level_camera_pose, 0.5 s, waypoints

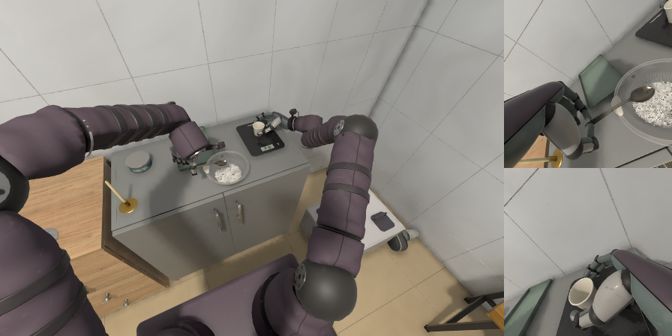R 29 638 770, -91 38 -15, -16 2 99, 65, tips 15 2 140, 23 82 141, 6 82 140, -9 32 70, -22 32 62. L -216 584 472, -11 99 -6, 45 0 -89, 0, tips 17 -31 121, 17 -50 123, 7 -36 69, -9 -35 60, -22 -34 54. Camera 692, 0 77 63, 100 0 0
R507659443409538485484502599065t500500500i500500500m500500500r500500500l500500500 L446646368489599494545500411000t500500500i500500500m500500500r500500500l500500500

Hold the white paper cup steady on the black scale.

R508660443415552486485501599065t500499500 Lt501497498i500503498
